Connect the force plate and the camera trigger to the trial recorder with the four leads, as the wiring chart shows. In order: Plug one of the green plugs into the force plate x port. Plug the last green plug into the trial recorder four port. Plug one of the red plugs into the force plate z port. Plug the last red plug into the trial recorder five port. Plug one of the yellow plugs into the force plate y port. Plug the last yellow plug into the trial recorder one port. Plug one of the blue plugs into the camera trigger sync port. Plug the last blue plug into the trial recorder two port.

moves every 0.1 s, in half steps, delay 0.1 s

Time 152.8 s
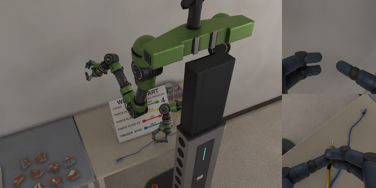C540 R514854552445568452417457535000t500493628i512502627m488512632e611780580 L401758630424535554477563426023t500520629i512481631m488481630e486776553

hold
hold
R516488506499508496500
R534478515497518490500
R555468525494528485500
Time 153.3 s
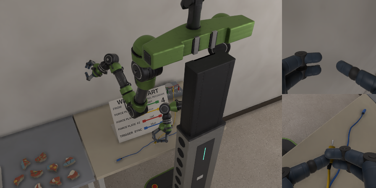C540 R515853552445568452417458536000t500493628i512502627m488512632e612780580 L401758630424535554477563426023t500520629i512481631m488481630e486776553

R570460534492536479500
R580456539493540477500
R581454541493544475500t500507496i500497499m500486491
R579456541495544474500t500509495i500495498m500484490
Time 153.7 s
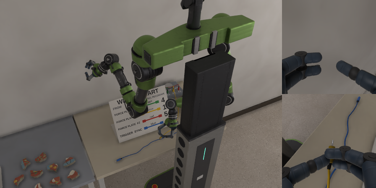C540 R527846559444574462423470556000t500493628i512502627m488512632e626776576 L401758630424535554477563426023t500520629i512481631m488481630e486776553

R577458542497546474500t500511493i500494497m500483489
R574460545499546475500t500513491i500494496m500481487
R572462546501546475500t500514490i500493495m500480486
R568466547503546476500t500515490i500493495m500479486
